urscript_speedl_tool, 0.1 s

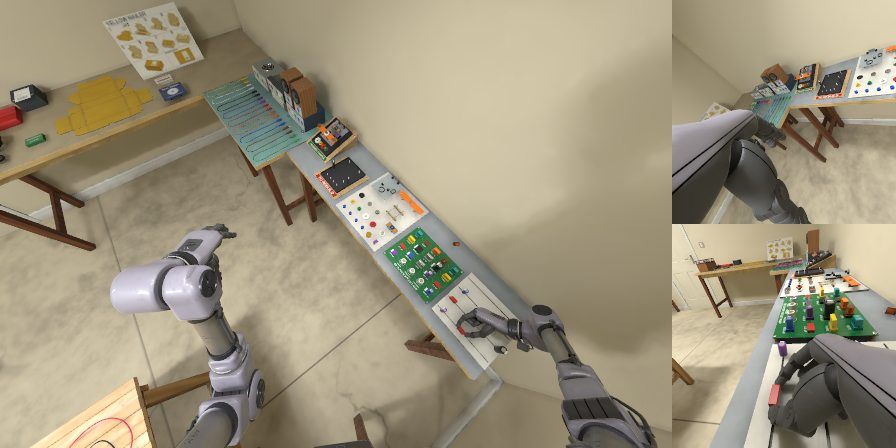R 467 903 10, -55 75 -35, -44 9 89, 11, tips 15 28 124, 22 64 126, 5 44 65, -12 42 58, -28 39 53. L -290 557 178, -7 100 6, -5 6 -100, 96, tips 15 12 123, 26 -105 124, 5 -106 125, -16 -106 122, -40 -102 103. Base. Head -6 64. Camera 930, 0 90 43, 100 0 0

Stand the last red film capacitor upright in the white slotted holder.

speedl(in_tool([0.000, 0.000, 0.000, 0.00, 0.00, 0.00]), a=5) # right
rq_move(222) # right
set_thumb([0.000, 0.000, 0.000]) # right
set_index([0.000, 0.012, 0.012]) # right
set_middle([0.000, 0.000, 0.000]) # right
set_ring([0.000, 0.000, 0.000]) # right
set_little([0.000, 0.000, 0.000]) # right
speedl(in_tool([0.000, 0.000, 0.000, 0.00, 0.00, 0.00]), a=5) # left
rq_move(0) # left
set_thumb([0.000, 0.000, 0.000]) # left
set_index([0.000, 0.000, 0.000]) # left
set_middle([0.000, 0.000, 0.000]) # left
set_ring([0.000, 0.000, 0.000]) # left
set_little([0.000, 0.000, 0.000]) # left
set_base([0.000, 0.000, 0.00])
set_head([0.00, 0.00])
